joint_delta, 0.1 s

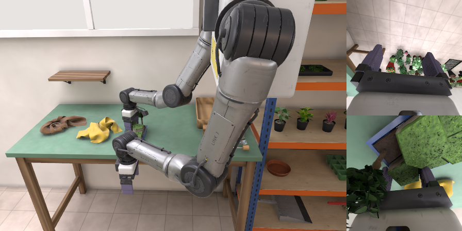R joints 24 5 38 59 -10 -81 -19, 474 -468 46, 0 0 -100, 28 96 0, 66. L joints 8 -7 -35 78 -1 -89 36, 379 -17 54, 0 0 -100, 0 100 0, 94. Torso joints 571. Base. Camera 157 697 710, 7 -89 -46, -100 -6 -2

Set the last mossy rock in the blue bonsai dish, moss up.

R500500500500501499499509 L500500500501500500500500
